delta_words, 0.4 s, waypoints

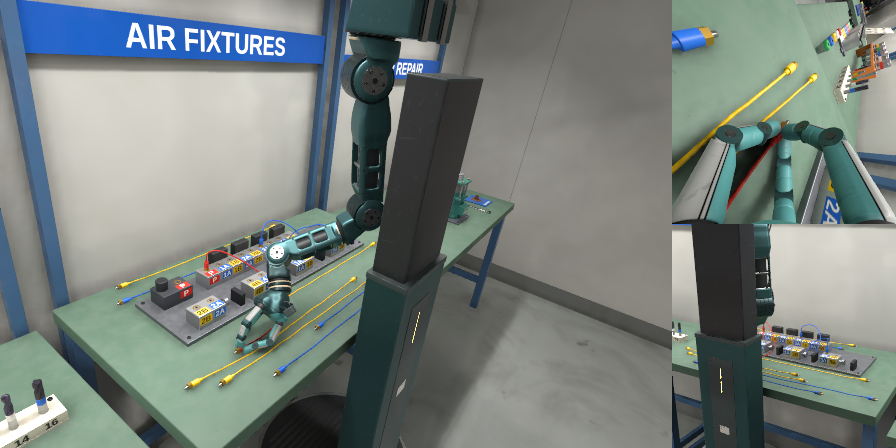R -145 712 804, -51 56 -65, -86 -42 30, 6, tips 0 -14 151, 5 3 148, -12 7 151. Base. Camera 730, 5 41 91, 99 -12 0

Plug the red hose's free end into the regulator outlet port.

R up 9 tipaway 0 close 6t500502499i504502502m503498499 B500500500
